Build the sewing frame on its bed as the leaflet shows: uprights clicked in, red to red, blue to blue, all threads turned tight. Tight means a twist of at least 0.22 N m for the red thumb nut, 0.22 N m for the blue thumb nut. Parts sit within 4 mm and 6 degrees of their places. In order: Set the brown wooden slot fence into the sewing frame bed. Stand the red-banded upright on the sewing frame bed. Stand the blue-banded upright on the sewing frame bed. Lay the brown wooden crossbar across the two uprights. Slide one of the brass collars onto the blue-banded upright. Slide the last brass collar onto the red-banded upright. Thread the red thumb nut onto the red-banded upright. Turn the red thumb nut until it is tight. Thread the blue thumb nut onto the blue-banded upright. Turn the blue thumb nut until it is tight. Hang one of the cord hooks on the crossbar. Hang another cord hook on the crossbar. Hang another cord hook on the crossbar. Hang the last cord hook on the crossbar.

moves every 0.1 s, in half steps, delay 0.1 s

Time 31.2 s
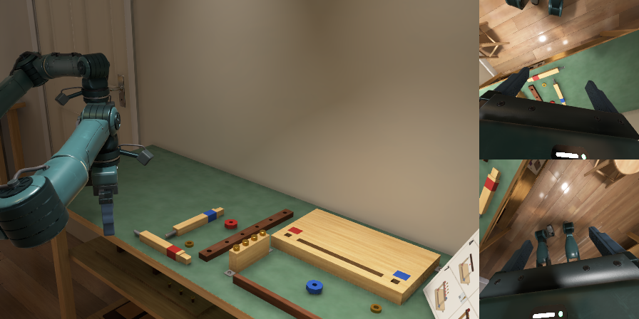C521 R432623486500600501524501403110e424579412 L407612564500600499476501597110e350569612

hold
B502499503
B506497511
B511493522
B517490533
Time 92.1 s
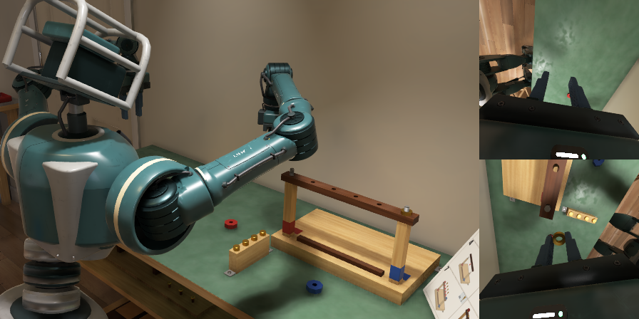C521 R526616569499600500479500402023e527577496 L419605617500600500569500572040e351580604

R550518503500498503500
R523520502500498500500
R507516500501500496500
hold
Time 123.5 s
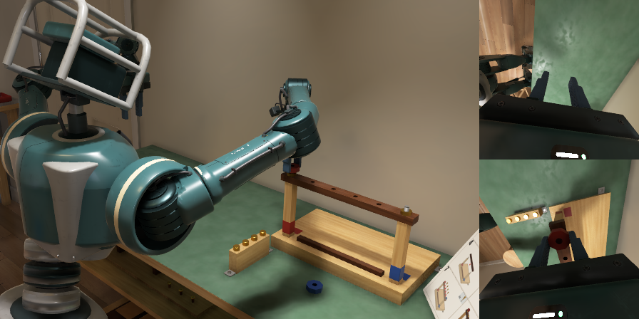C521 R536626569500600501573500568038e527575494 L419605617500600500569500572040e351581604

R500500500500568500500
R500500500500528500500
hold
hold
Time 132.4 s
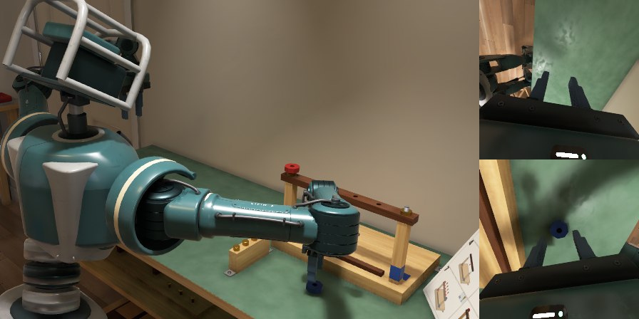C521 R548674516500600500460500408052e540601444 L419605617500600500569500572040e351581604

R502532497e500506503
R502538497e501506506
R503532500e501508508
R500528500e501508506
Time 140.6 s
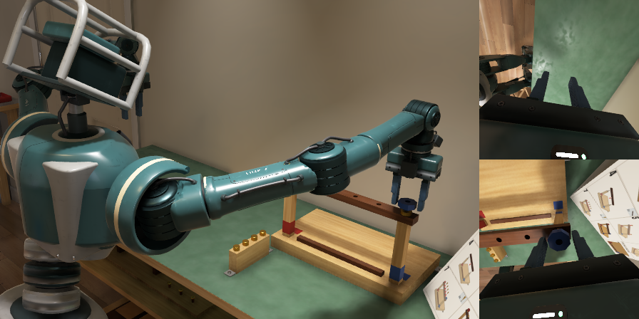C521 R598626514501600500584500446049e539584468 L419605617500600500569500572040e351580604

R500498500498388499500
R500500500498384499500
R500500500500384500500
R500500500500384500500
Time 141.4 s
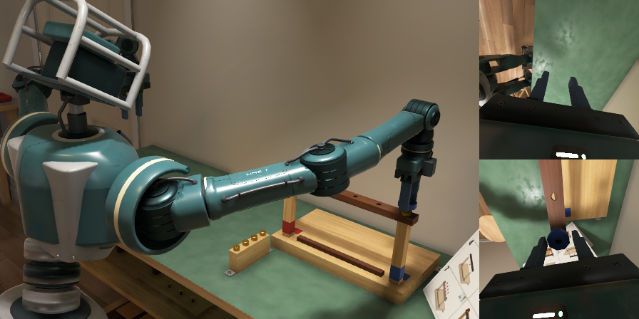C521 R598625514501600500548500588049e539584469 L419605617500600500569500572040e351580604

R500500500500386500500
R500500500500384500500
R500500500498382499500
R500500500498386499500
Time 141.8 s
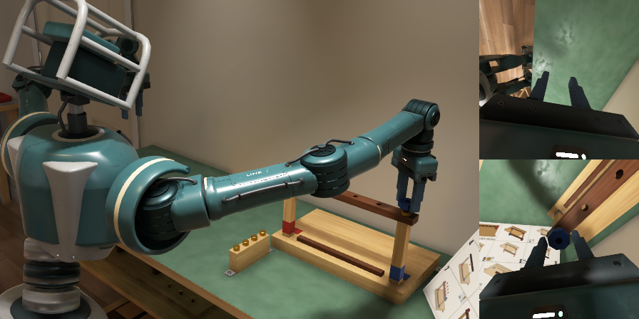C521 R598625514501600500466500594049e539585468 L419605617500600500569500572040e351580604

R500500500500384500500
R500500500500384500500e498494496
R500500500500386500500
R500498500498384499500
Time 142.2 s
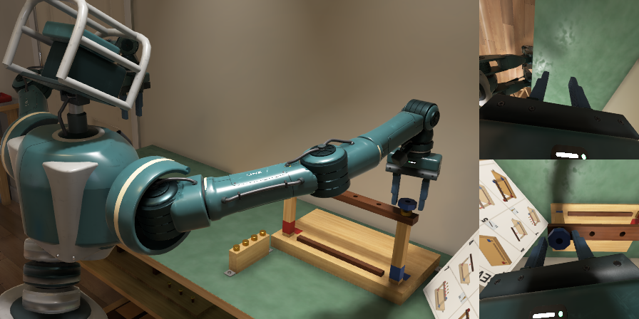C521 R598625514502600500404501528049e539584468 L419605617500600500569500572040e351581604

R500498500498384499500
R500500500499384502500
R500500500499384502500
R499500502500386500500
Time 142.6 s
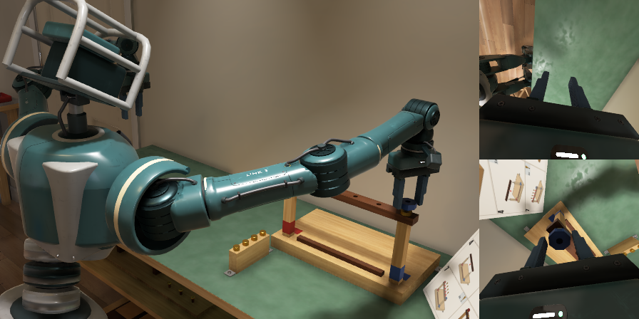C521 R598625514501600500410501455049e539584468 L419605617500600500569500572040e351581604

R500500500500384500500
R500500500498386499500
R500500500498386499500
R500500500498390499500
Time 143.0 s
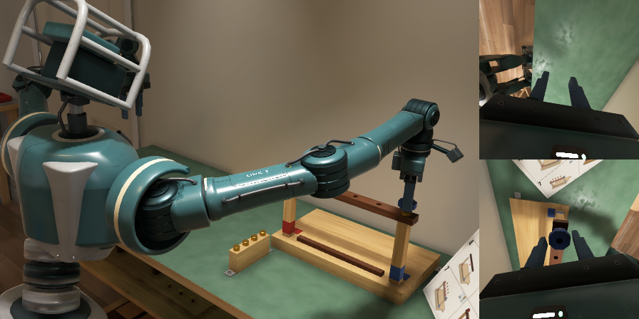C521 R598625514502600500474501404049e539585468 L419605617500600500569500572040e351581604

R500500500499430502500
R500500500
R500500500500496500500
hold
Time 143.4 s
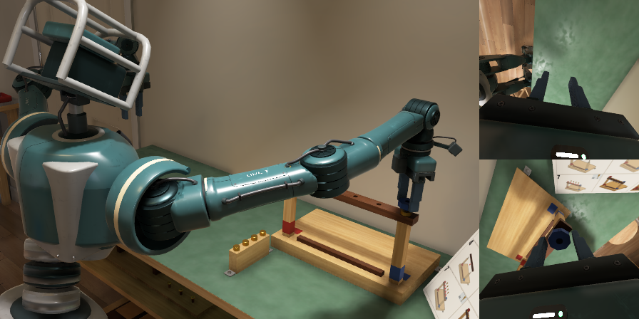C521 R598625514501600500515500401049e539585469 L419605617500600500569500572040e351581604

hold
R500500500500502500460
R499500502500510500460
R500500500500548500460
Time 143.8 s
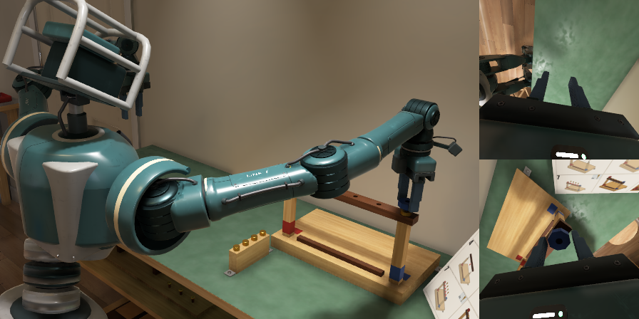C521 R598625514501600500514500401043e539585468 L419605617500600500569500572040e351581604

R500500500500588500461
R500500500500612500500
R500500500503614500500
R500500500503616500500
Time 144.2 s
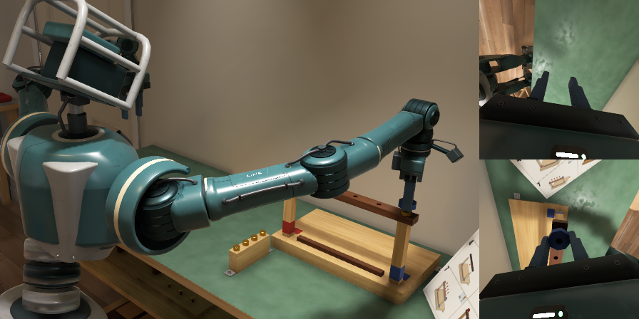C521 R598625513501600500444501417038e539585468 L419605617500600500569500572040e351581604

R502500501503616500500e500490500
R502500501503614500500
R502500501501616498500
R502500501501616498500
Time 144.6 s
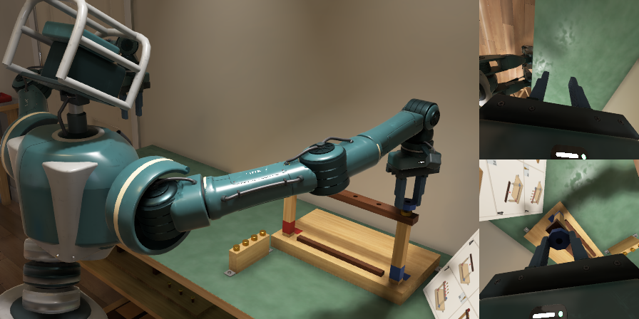C521 R598625514501600499401501486038e539584469 L419605617500600500569500572040e351580604

R502500501501616498500
R502500501501616498500
R502500501501614498500
R502500501502616497500
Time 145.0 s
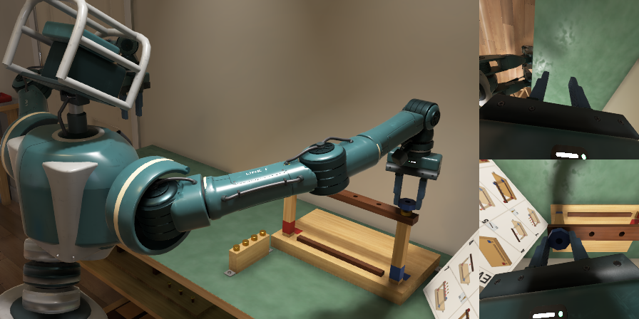C521 R598625514500600499418501557038e539584469 L419605617500600500569500572040e351580604

R502500501502616497500
R502500501501616498500
R502500501501616498500
R502500501501614498500
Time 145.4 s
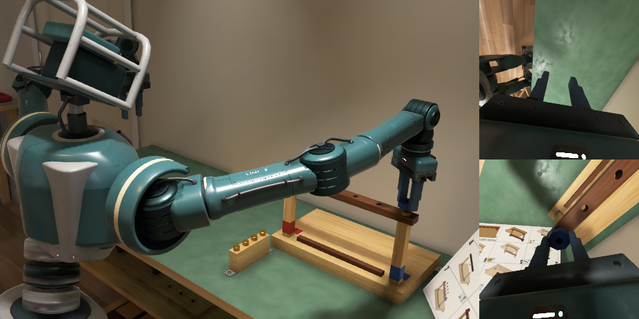C521 R598625514501600500498500600038e539584469 L419605617500600500569500572040e351580604

R502500501501614498500
R502500501501616498500
R502500501501616498500
R502500501501616498500
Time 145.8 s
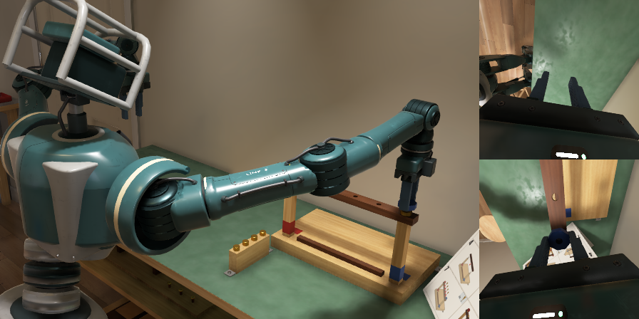C521 R598625514501600500573500568038e539584469 L419605617500600500569500572040e351580604

R502500501501614498500
R502500501501616498500
R502500501501616498500
R500500500501614498500
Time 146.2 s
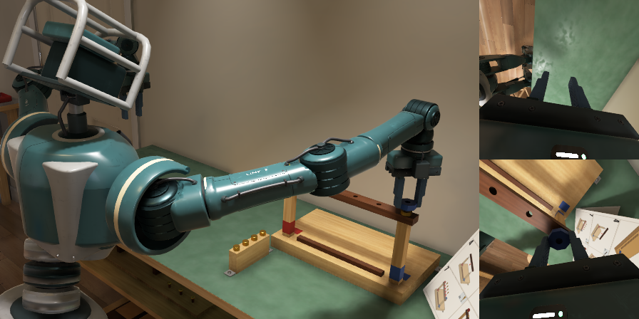C521 R598625514501600500600499502038e539584469 L419605617500600500569500572040e351580604

R500500500501608498500e501490496
R502500501500568500500
hold
R500500500
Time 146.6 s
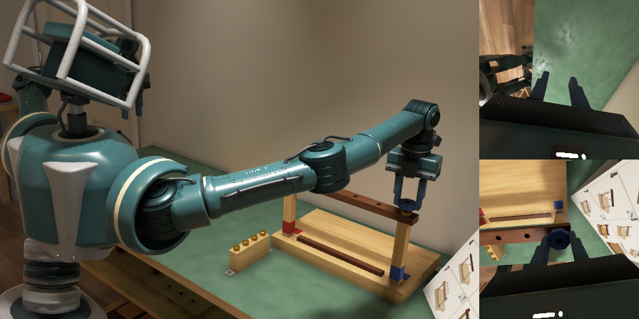C521 R598625514501600500583499444038e538583469 L419605617500600500569500572040e351581604

hold
hold
R500500500498500499511
R500500500498492499500
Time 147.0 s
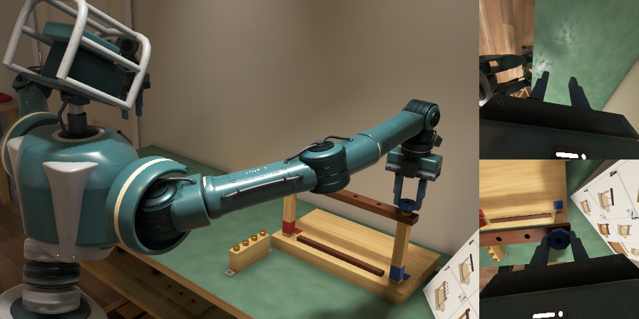C521 R598625514501600500582499443038e538583468 L419605617500600500569500572040e351580604

R500500500500452500500
R500500500500410500500
R501500498500388500500
R500500500500384500500
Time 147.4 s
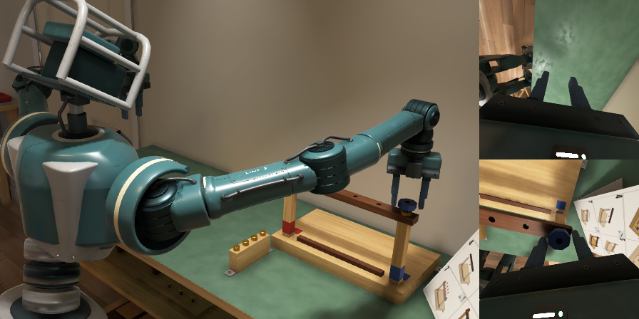C521 R598625514501600500599499483049e539583468 L419605617500600500569500572040e351580604

R500500500500384500500
R500500500498384499500
R500500500498384499500
R500500500500386500500
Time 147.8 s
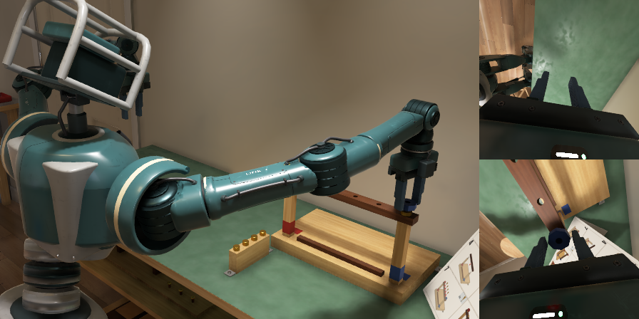C521 R598625514501600500578499563049e539584468 L419605617500600500569500572040e351580604

R500500500500384500500
R500500500500384500500
R500500500498384499500
R502500501498384499500
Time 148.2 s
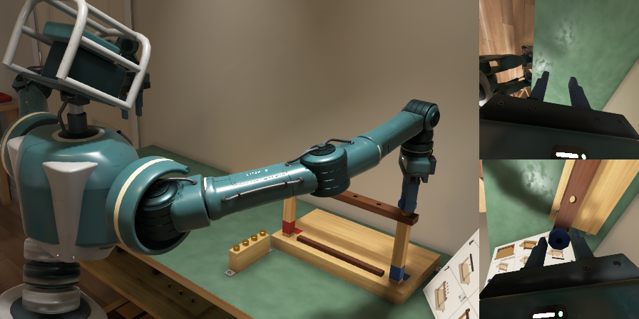C521 R598625514501600500504500600049e539584468 L419605617500600500569500572040e351580604

R500500500500384500500
R500500500500384500500
R500500500500386500500
R500500500498384499500
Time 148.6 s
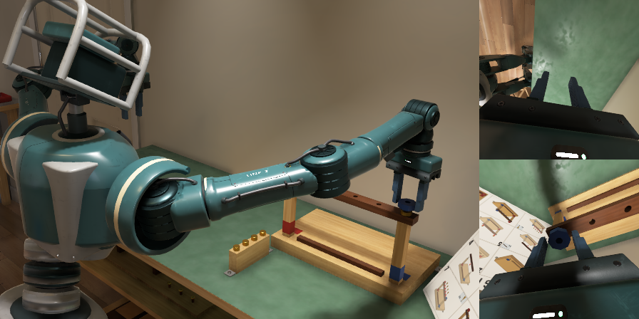C521 R598625514502600500429501570049e539585468 L419605617500600500569500572040e351580604

R500500500498384499500
R500500500500382500500
R500500500499382502500
R500500500497384500500
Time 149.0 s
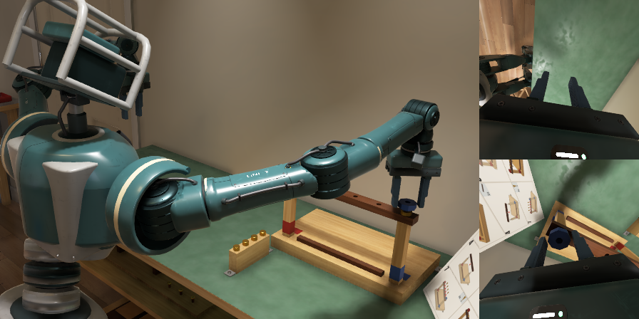C521 R598625514501600501400501492049e539585468 L419605617500600500569500572040e351580604

R500500500498386499500
R500500500500386500500e500494497
R500500500500384500500
R500500500500384500500
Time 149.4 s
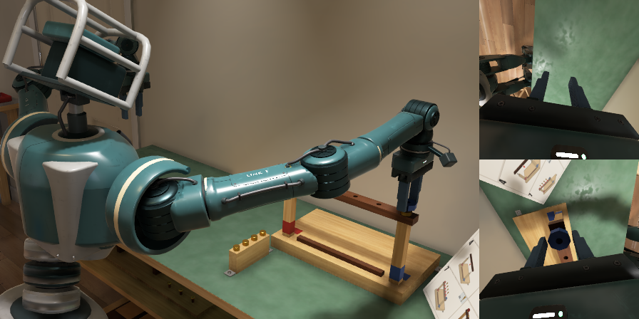C521 R598625514501600500439501421049e539585468 L419605617500600500569500572040e351580604

R500502500499384502500
R500500500497394500500
R500500500498432499500
R500500500500474500500
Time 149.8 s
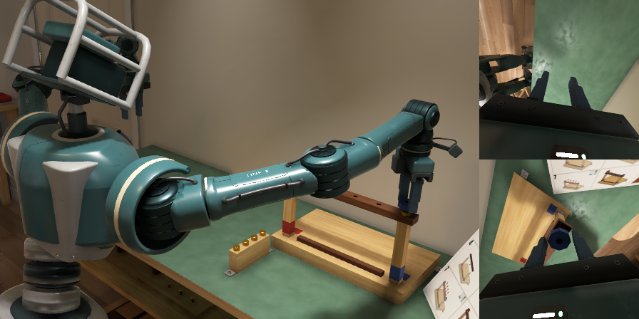C521 R598626514502600500516499401049e539585468 L419605617500600500569500572040e351580604

hold
hold
hold
hold
R500500500500500500460
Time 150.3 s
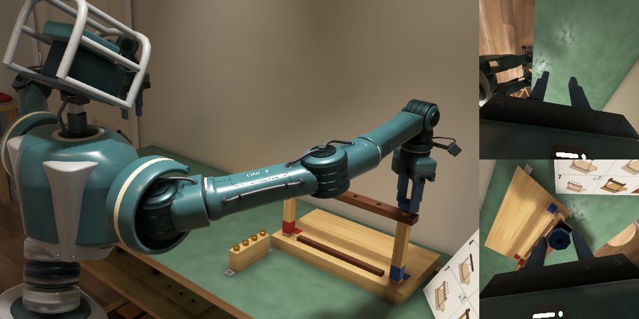C521 R598626514501600500518500402049e539585468 L419605617500600500569500572040e351580604

R500500500500508500460
R500500500500548500460
R500500500501590498490
R500500500501612498490
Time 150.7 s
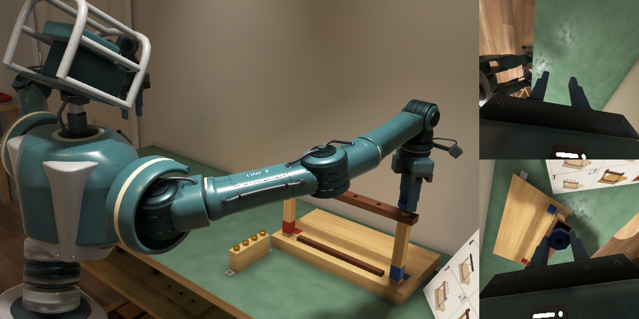C521 R598626514501600500495500400038e539585468 L419605617500600500569500572040e351580604

R502500501503616500490
R502500501503616500500
R502500501501616498500
R502500501501616498500
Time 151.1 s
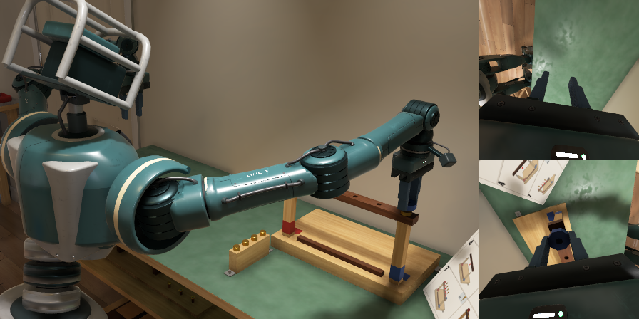C521 R598626513501600499416501445038e539585469 L419605617500600500569500572040e351580604

R502500501503616500500
R502500501501616498500
R502500501501616498500e498492496
R502500501501616498500
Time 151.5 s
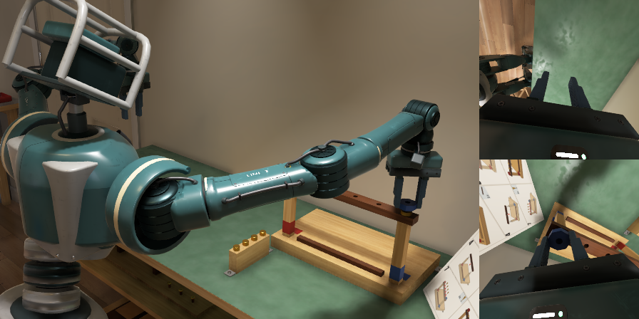C521 R598626514501600499401501515038e539585469 L419605617500600500569500572040e351580604

R502500501501616498500
R502500501501614498500
R502500501501616498500
R502500501501616498500
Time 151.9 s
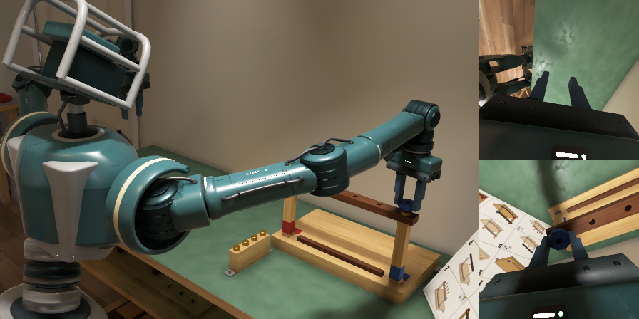C521 R598626514500600500446500584038e539584469 L419605617500600500569500572040e351580604

R502500501501616498500
R502500501500618497500
R502500501500614497500
R502500501500616497500
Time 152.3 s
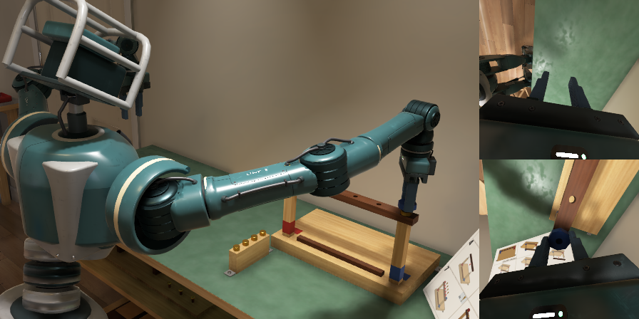C521 R598626514500600500528500596038e539584469 L419605617500600500569500572040e351580604

R502498501501614498500
R502498501501616498500
R502498501500616497500
R502498501500616497500
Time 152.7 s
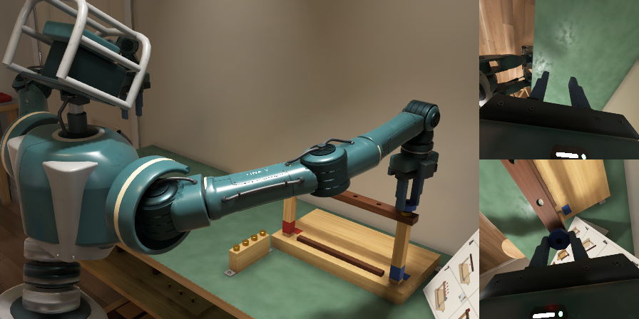C521 R598626514501600500590499544038e539584468 L419605617500600500569500572040e351580604

R500498500501616498500
R500498500501618498500
R500498500500608500500e497492500
R500498500500568500500
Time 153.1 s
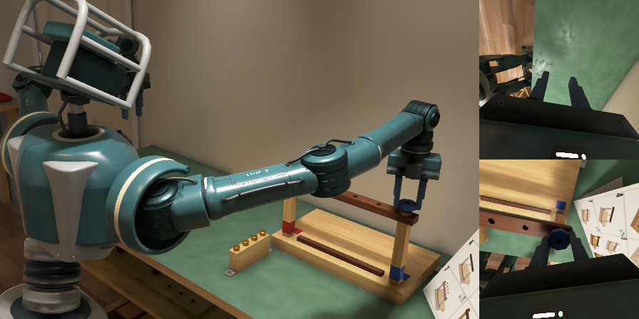C521 R598626514501600500592499462038e539584468 L419605617500600500569500572040e351580604

hold
R500498500500504500500
hold
R500498500498500499511
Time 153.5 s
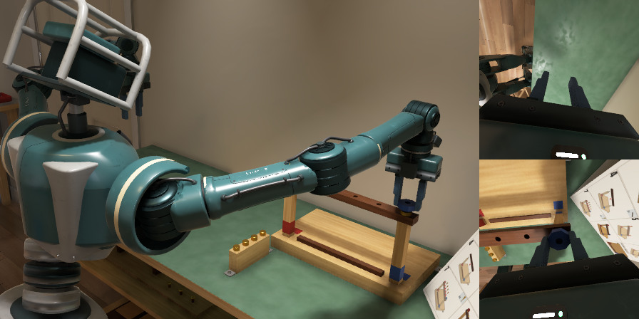C521 R598626514501600500583499444038e539583468 L419605617500600500569500572040e351580604

hold
R500500500500492500500
R500502500500452500500
R500502500500410500500
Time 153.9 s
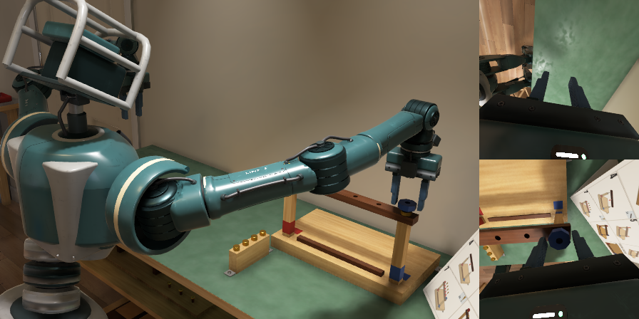C521 R598626514501600500590499456049e539583468 L419605617500600500569500572040e351580604

R500500500500388500500
R500500500500384500500
R501500498498384499500
R500500500498384499500
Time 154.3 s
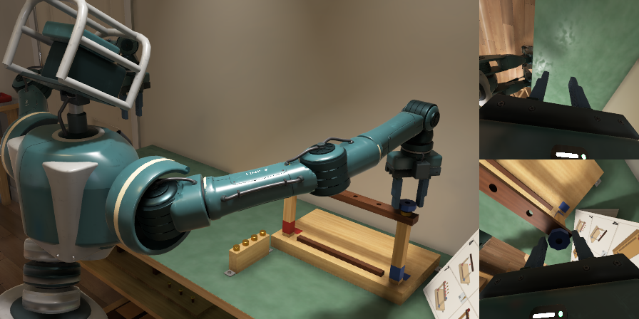C521 R598626514501600500593499537049e539584468 L419605617500600500569500572040e351580604

R500500500498386499500
R500500500500384500500
R500500500499386502500
R500500500498384499500
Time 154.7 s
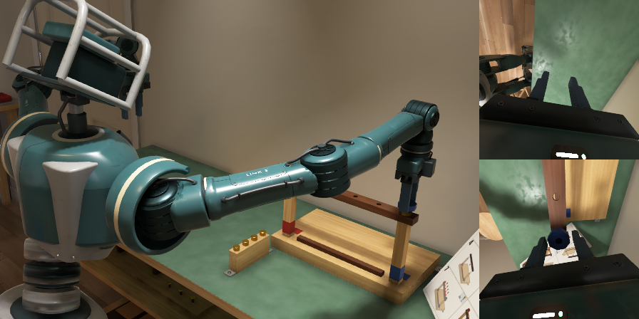C521 R598626514501600500544499590049e539584468 L419605617500600500569500572040e351580604

R500500500498384499500
R501500498500384500500
R500500500499384502500
R499500502500384500500
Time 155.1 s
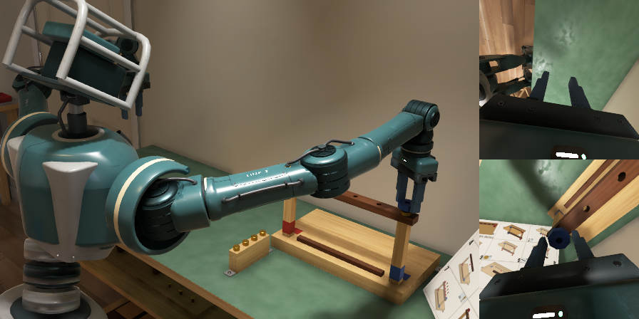C521 R598626513501600500453500588049e539585468 L419605617500600500569500572040e351580604

R499500502500384500500
R501500498498384499500
R500500500498386499500
R500500500500386500500e500494500
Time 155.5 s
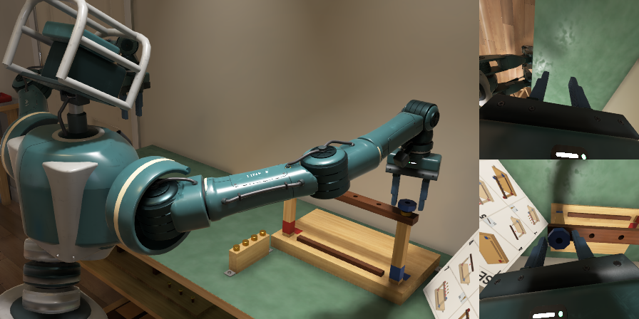C521 R598626514502600500406502533049e539585468 L419605617500600500569500572040e351580604

R500500500500386500500
R500500500500384500500
R500500500500384500500
R501500498498386499500
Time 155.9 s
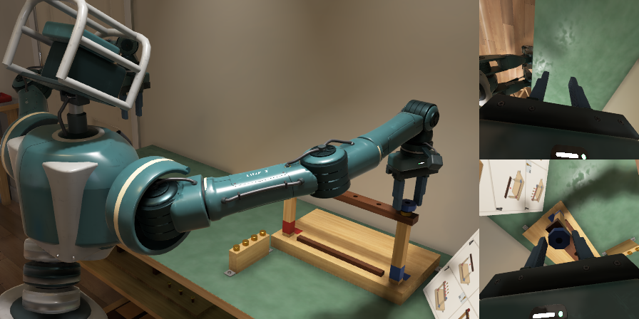C521 R598626514501600500412501452049e539585468 L419605617500600500569500572040e351581604

R500500500498384499500
R500500500497384500500
R500500500499384502500
R500500500500392500500
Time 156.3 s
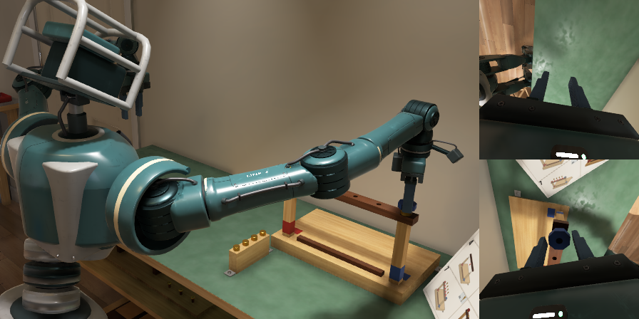C521 R598626514501600500489500401049e539585468 L419605617500600500569500572040e351580604

R500500500500432500500
hold
R500500500500496500500
hold
